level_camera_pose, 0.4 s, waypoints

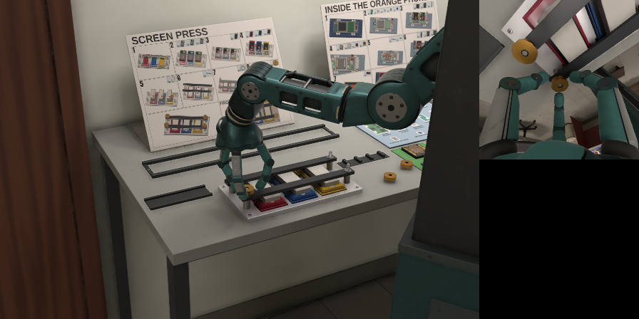R 17 673 1162, 14 98 -12, 73 -18 -65, 40, tips 0 -29 153, 25 14 152, -24 14 153. Base. Camera 1596, 0 46 89, 100 -1 0
R504668540514598488573482435040t500500500i500500500m500500500 B500500500

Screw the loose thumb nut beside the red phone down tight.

R505668540514598490581482445041
